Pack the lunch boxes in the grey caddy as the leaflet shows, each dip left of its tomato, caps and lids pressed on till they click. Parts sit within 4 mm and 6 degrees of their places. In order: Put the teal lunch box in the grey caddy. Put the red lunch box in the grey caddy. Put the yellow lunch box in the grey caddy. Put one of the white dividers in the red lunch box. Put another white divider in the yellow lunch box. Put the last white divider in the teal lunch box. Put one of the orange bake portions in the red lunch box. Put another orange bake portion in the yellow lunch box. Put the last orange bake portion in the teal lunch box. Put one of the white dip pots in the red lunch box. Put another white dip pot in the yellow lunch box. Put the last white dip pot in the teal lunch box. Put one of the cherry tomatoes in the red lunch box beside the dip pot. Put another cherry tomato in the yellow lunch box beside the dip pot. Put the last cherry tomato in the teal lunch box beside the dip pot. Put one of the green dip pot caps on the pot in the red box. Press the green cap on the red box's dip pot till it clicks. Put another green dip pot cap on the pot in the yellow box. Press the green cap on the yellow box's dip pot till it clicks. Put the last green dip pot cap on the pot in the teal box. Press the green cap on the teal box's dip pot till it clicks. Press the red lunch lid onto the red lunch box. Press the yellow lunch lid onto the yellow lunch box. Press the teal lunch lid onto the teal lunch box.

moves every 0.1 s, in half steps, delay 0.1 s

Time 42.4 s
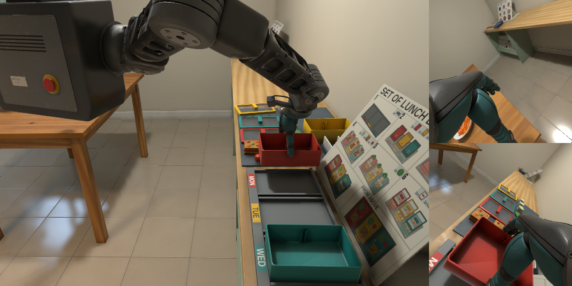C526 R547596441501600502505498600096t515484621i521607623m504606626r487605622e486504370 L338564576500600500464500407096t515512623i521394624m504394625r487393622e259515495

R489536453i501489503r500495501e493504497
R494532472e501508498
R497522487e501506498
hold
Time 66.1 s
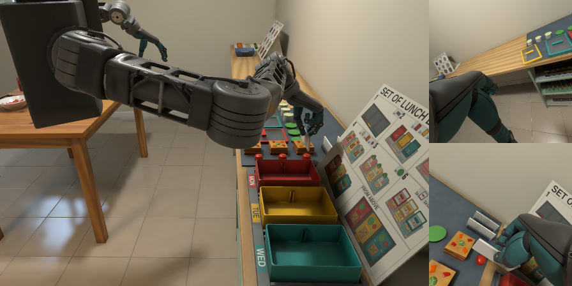C526 R562594455504600501600496493000t515539624i524553625m506554625r490542556e504545370 L430564583500600500412500452096t515512623i521394624m504394625r487393622e317515572

R442504409500502500500
R450506418
R457508432
R469512449
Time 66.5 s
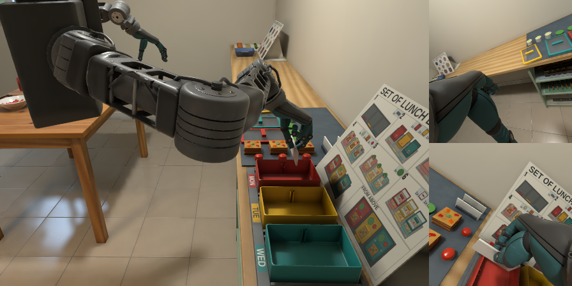C526 R550595436504600501600496493000t515539624i524553625m506554625r490542556e493540351 L430564583500600500412500452096t515512623i521394624m504394625r487393622e317515572

R479514465
R488510483
R495504493
hold
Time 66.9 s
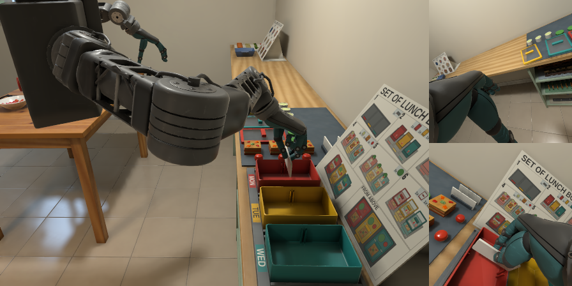C526 R545597428504600501600496493000t515539624i524553625m506554625r490542556e487537344 L430564583500600500412500452096t515512623i521394624m504394625r487393622e317515572

hold
R500502503497500500500
R501504506496498502500
R502506504496498502500
